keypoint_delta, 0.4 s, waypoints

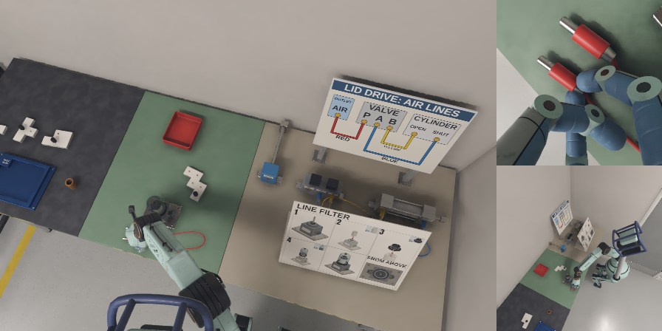R -420 1398 289, -42 91 3, 91 42 -6, 16, tips 0 28 103, 9 1 142, -10 1 142. Base. Camera 1408, 0 92 38, 100 0 0

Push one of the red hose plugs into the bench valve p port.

R504434489509504504483492505t500500498i483499491m516500492
